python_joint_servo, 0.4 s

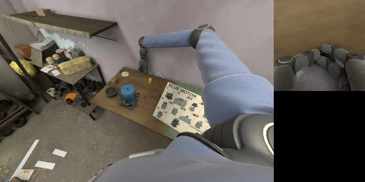R joints 93 38 -112 74 -69 1 94, 929 -399 24, 9 -9 -99, 85 53 3, 0, tips 0 -10 175, 15 14 178, -15 4 176. Torso joints 750. Base. Head -20 49. Camera 131 -33 712, 61 -22 -76, -34 -94 0
arm.servo_j([1.628, 0.669, -1.963, 1.288, -1.212, 0.010, 1.647])
arm.gripper.move(0.000)
arm.move_thumb(0.000, -0.010, 0.175)
arm.move_index(0.015, 0.014, 0.178)
arm.move_middle(-0.015, 0.004, 0.176)
torso.move(0.750)
base.move(0.000, 0.000, 0.000)
head.move(-0.345, 0.855)

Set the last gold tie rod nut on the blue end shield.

arm.servo_j([1.676, 0.697, -1.942, 1.362, -1.264, 0.021, 1.690])
arm.move_thumb(0.000, -0.003, 0.172)
arm.move_index(0.015, 0.005, 0.175)
arm.move_middle(-0.015, 0.003, 0.175)
torso.move(0.755)
head.move(-0.343, 0.853)
